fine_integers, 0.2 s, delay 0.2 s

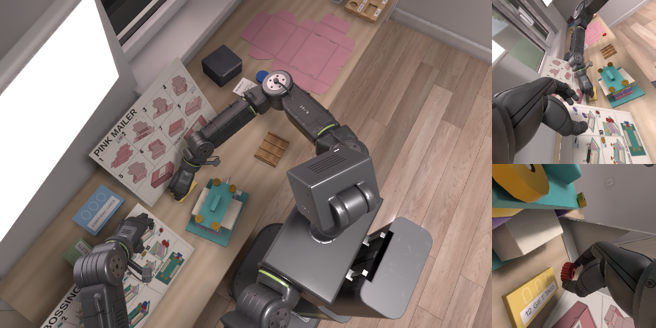R 485 39 63, 35 25 -90, -35 93 12, 14, tips 13 22 104, 12 58 105, 5 38 53, -9 35 47, -18 35 43. L 401 222 323, 0 0 -100, -38 92 0, 40, tips 12 -13 104, 20 -66 105, 6 -66 105, -8 -34 55, -18 -33 50. Base. Camera 123 236 1178, 19 -34 -92, -85 -53 2
48549,3908,6329,-4581,26858,2704,1364,1337,2169,10414,1219,5783,10493,542,3801,5299,-874,3508,4719,-1821,3482,4309,40114,22154,32330,6094,-30819,72,4004,1235,-1316,10420,2027,-6579,10515,551,-6580,10508,-819,-3390,5529,-1778,-3266,5013,0,0,0

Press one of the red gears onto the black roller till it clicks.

47160,-621,7493,672,29485,1436,51,1801,5953,8512,2033,1979,8395,544,3803,5290,-900,3531,4686,-1790,3481,4306,40110,22141,32344,6094,-30815,55,3971,1283,-1247,10422,2032,-6590,10516,554,-6595,10512,-825,-3397,5511,-1762,-3265,5026,-1,3,1
